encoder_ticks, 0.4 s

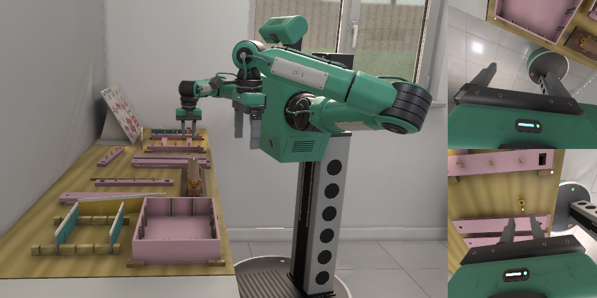R joints 79 82 -75 140 -88 94 -28, 361 -344 106, 0 0 -100, -100 8 0, 33. L joints 5 101 20 124 114 -105 38, 372 434 275, -1 0 -100, 0 -100 0, 110. Torso joints 519. Base. Camera 718 1371 506, -28 -92 -25, -96 28 4
2949,2983,1192,3636,1049,3115,1731,33,2110,3199,2278,3457,3350,859,2485,110,519,0,0,2048

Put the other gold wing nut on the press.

2936,3014,1188,3631,1039,3102,1659,33,2110,3200,2278,3457,3350,860,2485,110,519,0,0,2048
